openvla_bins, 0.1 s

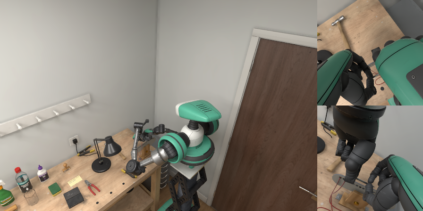R -112 296 1731, -27 82 50, -70 -53 48, 0, tips 19 37 107, 19 53 108, 6 45 63, -11 43 56, -22 42 51. L -136 316 1705, 40 85 33, 64 0 -77, 0, tips 18 -39 106, 19 -51 108, 7 -45 63, -10 -42 56, -22 -42 51. Base. Camera 1406, 3 -85 -52

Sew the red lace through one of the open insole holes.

128 128 128 128 128 128 7 128 125 128 128 131 128 128 128 129 128 127 129 128 128 128 128 128 128 128 128 128 0 128 128 128 128 128 128 128 128 128 128 128 128 128 128 128 128 128 128
